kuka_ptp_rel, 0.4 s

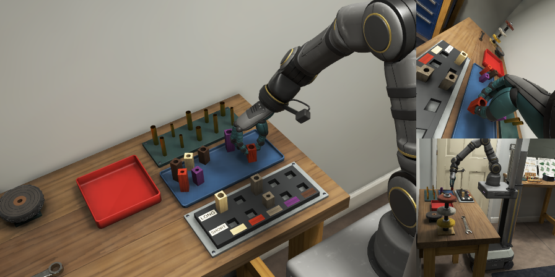R joints 7 21 3 116 54 43 -111, 454 72 899, 0 0 -100, 41 91 0, 14, tips 12 25 104, 20 51 106, 6 53 105. Torso joints 539. Base. Camera -247 513 1673, 67 -33 -67, -50 -86 -8

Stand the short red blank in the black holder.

PTP_REL {A1 -4.14, A2 -12.63, A3 4.27, A4 10.86, A5 -2.59, A6 3.92, A7 -0.52}
GRIP(0.0)
